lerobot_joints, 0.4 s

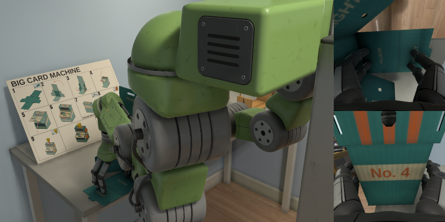R joints 12 21 44 3 130 -127 23, 564 -50 879, -1 100 0, 100 1 0, 126, tips 18 -84 141, 18 83 141, -18 82 142, -18 -81 143. L joints -23 18 69 5 36 -112 -34, 570 -10 816, 1 0 -100, 5 100 0, 93, tips 18 55 147, 18 -55 147, -18 -53 147, -18 53 146. Torso joints 638. Base. Camera -232 519 1426, 67 -64 -37, -70 -72 -3
{"right_j1.pos": 12.0, "right_j2.pos": 21.1, "right_j3.pos": 43.8, "right_j4.pos": 2.9, "right_j5.pos": 130.2, "right_j6.pos": -127.2, "right_j7.pos": 22.6, "right_grip.pos": 100, "right_thumb_x.pos": 18.5, "right_thumb_y.pos": -83.6, "right_thumb_z.pos": 140.6, "right_index_x.pos": 18.4, "right_index_y.pos": 82.9, "right_index_z.pos": 140.7, "right_middle_x.pos": -18.4, "right_middle_y.pos": 81.9, "right_middle_z.pos": 141.6, "right_ring_x.pos": -18.4, "right_ring_y.pos": -80.6, "right_ring_z.pos": 142.7, "left_j1.pos": -22.9, "left_j2.pos": 18.1, "left_j3.pos": 69.1, "left_j4.pos": 5.1, "left_j5.pos": 36.5, "left_j6.pos": -111.8, "left_j7.pos": -33.6, "left_grip.pos": 74, "left_thumb_x.pos": 18.5, "left_thumb_y.pos": 54.6, "left_thumb_z.pos": 146.6, "left_index_x.pos": 18.4, "left_index_y.pos": -54.7, "left_index_z.pos": 146.6, "left_middle_x.pos": -18.4, "left_middle_y.pos": -52.6, "left_middle_z.pos": 146.8, "left_ring_x.pos": -18.4, "left_ring_y.pos": 53.4, "left_ring_z.pos": 146.4, "t1.pos": 638.3, "forward.pos": 0.0, "left.pos": 0.0, "turn_left.pos": 0.0}

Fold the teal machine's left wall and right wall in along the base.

{"right_j1.pos": 11.4, "right_j2.pos": 23.0, "right_j3.pos": 41.7, "right_j4.pos": 2.5, "right_j5.pos": 131.4, "right_j6.pos": -127.8, "right_j7.pos": 22.6, "right_grip.pos": 100, "right_thumb_x.pos": 18.2, "right_thumb_y.pos": -73.0, "right_thumb_z.pos": 146.2, "right_index_x.pos": 18.4, "right_index_y.pos": 67.8, "right_index_z.pos": 148.4, "right_middle_x.pos": -18.4, "right_middle_y.pos": 64.9, "right_middle_z.pos": 149.5, "right_ring_x.pos": -18.4, "right_ring_y.pos": -67.1, "right_ring_z.pos": 148.5, "left_j1.pos": -23.3, "left_j2.pos": 18.6, "left_j3.pos": 67.6, "left_j4.pos": 5.0, "left_j5.pos": 35.8, "left_j6.pos": -111.2, "left_j7.pos": -33.6, "left_grip.pos": 73, "left_thumb_x.pos": 18.5, "left_thumb_y.pos": 55.1, "left_thumb_z.pos": 146.7, "left_index_x.pos": 18.4, "left_index_y.pos": -53.6, "left_index_z.pos": 147.4, "left_middle_x.pos": -18.4, "left_middle_y.pos": -63.2, "left_middle_z.pos": 145.9, "left_ring_x.pos": -18.4, "left_ring_y.pos": 56.4, "left_ring_z.pos": 147.4, "t1.pos": 637.8, "forward.pos": -0.1, "left.pos": 0.0, "turn_left.pos": 0.0}
